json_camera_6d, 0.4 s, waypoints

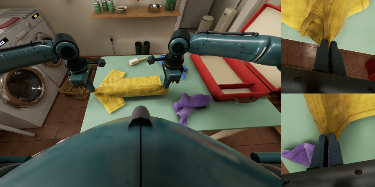R 122 -40 504, -1 58 81, -6 -81 58, 4. L -229 -21 492, 0 59 81, 5 81 -59, 4. Base. Head 0 54. Camera 497, 0 -58 -81
{"right": {"position": [0.122, -0.040, 0.504], "rotation": [-0.998, 0.046, -0.040, -0.060, -0.811, 0.582], "gripper": 0.004}, "left": {"position": [-0.229, -0.021, 0.492], "rotation": [0.999, -0.036, 0.029, 0.046, 0.808, -0.587], "gripper": 0.004}, "base": [0.000, 0.000, 0.000], "head": [0.001, 0.949]}

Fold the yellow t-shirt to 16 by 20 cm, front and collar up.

{"right": {"position": [0.123, -0.041, 0.477], "rotation": [-0.998, 0.047, -0.040, -0.061, -0.810, 0.584], "gripper": 0.004}, "left": {"position": [-0.228, -0.022, 0.465], "rotation": [0.999, -0.036, 0.029, 0.046, 0.806, -0.589], "gripper": 0.003}, "base": [0.000, 0.000, 0.000], "head": [0.004, 0.949]}
